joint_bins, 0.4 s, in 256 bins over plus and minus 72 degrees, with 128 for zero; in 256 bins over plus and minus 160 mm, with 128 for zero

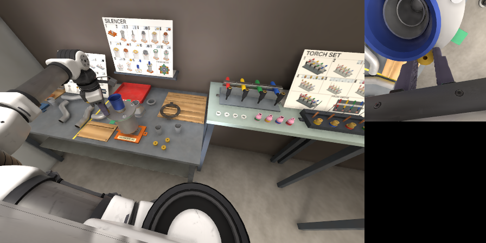R joints -96 109 91 84 71 91 -119, 587 446 211, -1 0 -100, -76 -65 0, 24. Torso joints 561. Base. Head 11 49. Camera 247 16 610, 65 13 -75, 20 -98 0

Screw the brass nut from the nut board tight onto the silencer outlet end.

128 123 122 128 134 133 215 0 128 128 128 128 128 128
